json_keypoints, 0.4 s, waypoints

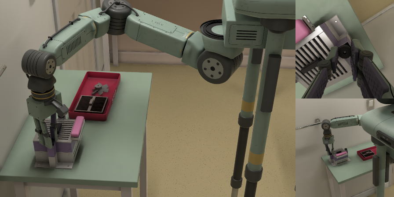R 713 210 839, 0 0 -100, 53 85 0, 20. Base. Camera 328 1284 1690, 8 -84 -54, -100 -9 0
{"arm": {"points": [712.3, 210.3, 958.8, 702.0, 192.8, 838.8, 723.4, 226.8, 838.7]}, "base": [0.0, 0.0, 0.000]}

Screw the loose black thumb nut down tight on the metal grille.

{"arm": {"points": [710.1, 210.0, 959.7, 684.6, 207.9, 839.7, 735.8, 211.1, 839.7]}, "base": [0.0, 0.1, 0.000]}
